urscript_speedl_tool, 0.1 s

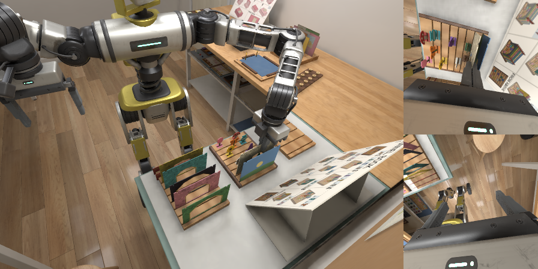R -352 360 392, 0 100 0, -92 0 -38, 110. L 217 557 467, 0 100 0, 50 0 -87, 0. Base. Camera 700, 1 73 68, 100 -2 0

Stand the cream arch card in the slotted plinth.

speedl(in_tool([0.000, 0.000, 0.000, 0.00, 0.00, 0.00]), a=5) # right
rq_move(0) # right
speedl(in_tool([-0.004, -0.003, 0.022, 0.00, 0.00, 0.00]), a=5) # left
rq_move(254) # left
set_base([0.000, 0.000, 0.00])
